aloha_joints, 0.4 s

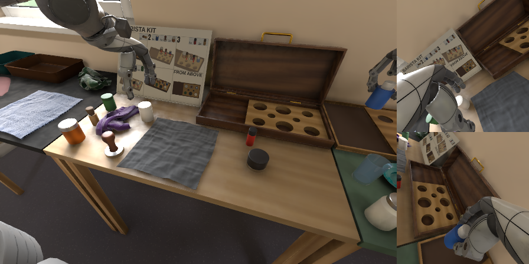R joints 75 69 -48 68 -76 77 153, 699 -327 195, 0 0 -100, 73 69 0, 31, tips 14 26 134, 26 74 135, 7 72 136, -11 47 60. L joints 93 95 -65 119 -90 76 -131, 508 299 206, 0 0 -100, -100 0 0, 72, tips 11 -7 134, 26 -96 135, 7 -94 135, -11 -43 71. Torso joints 525. Base. Head 17 41. Camera 135 25 431, 71 22 -66, 29 -96 0
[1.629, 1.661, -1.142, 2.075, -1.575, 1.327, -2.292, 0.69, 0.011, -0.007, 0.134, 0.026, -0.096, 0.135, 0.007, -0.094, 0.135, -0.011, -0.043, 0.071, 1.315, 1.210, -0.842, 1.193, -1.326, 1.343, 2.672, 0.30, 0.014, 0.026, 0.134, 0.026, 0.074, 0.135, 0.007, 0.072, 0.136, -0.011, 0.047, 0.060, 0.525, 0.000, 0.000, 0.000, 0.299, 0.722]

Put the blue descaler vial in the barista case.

[1.510, 1.929, -1.162, 2.171, -1.508, 1.163, -2.459, 0.60, 0.012, -0.012, 0.133, 0.025, -0.089, 0.135, 0.007, -0.088, 0.136, -0.011, -0.043, 0.072, 1.405, 1.018, -0.898, 1.026, -1.393, 1.306, 2.687, 0.15, 0.014, 0.046, 0.129, 0.024, 0.063, 0.132, 0.007, 0.064, 0.133, -0.011, 0.046, 0.061, 0.525, 0.000, 0.000, 0.000, 0.298, 0.722]
